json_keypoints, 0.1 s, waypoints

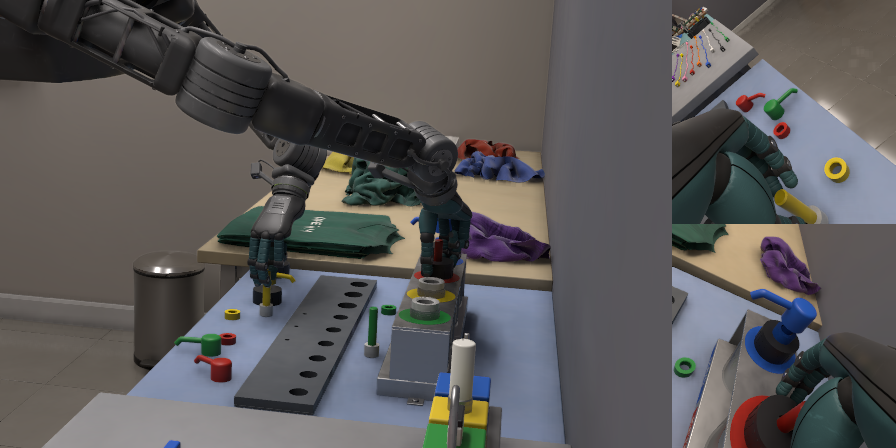R 598 74 126, 0 -1 -100, 34 94 -1, 60, tips 15 9 124, 24 84 125, 7 84 126, -10 41 66. L 308 105 70, 0 0 -100, 13 99 0, 25, tips 15 -27 124, 24 -67 126, 6 -67 125, -10 -40 66. Base. Camera 712 -1510 559, -17 96 -23, 98 19 4
{"right": {"points": [597.8, 74.8, 246.2, 584.1, 36.7, 126.4, 611.3, 111.5, 126.0], "thumb": [15.0, 9.3, 124.4], "index": [24.0, 83.9, 125.3], "middle": [6.6, 83.7, 125.7], "ring": [-10.3, 40.7, 65.8]}, "left": {"points": [307.8, 104.7, 190.3, 311.3, 127.0, 70.3, 305.4, 82.2, 70.4], "thumb": [15.0, -26.6, 124.4], "index": [23.5, -66.6, 125.8], "middle": [6.4, -67.1, 125.2], "ring": [-9.9, -40.1, 66.0]}, "base": [0.0, 0.0, 0.000]}

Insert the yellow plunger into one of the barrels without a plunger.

{"right": {"points": [597.4, 75.3, 245.8, 589.8, 35.9, 126.0, 605.0, 113.6, 125.6], "index": [23.9, 83.8, 125.3], "middle": [6.6, 83.5, 125.7], "ring": [-10.3, 40.7, 65.9]}, "left": {"points": [308.0, 105.3, 190.8, 311.2, 127.4, 70.8, 305.5, 83.0, 70.8], "thumb": [15.2, -26.9, 124.6], "index": [23.6, -66.8, 125.9], "middle": [6.3, -67.2, 125.6], "ring": [-9.6, -40.1, 66.3]}, "base": [0.0, -0.1, 0.000]}
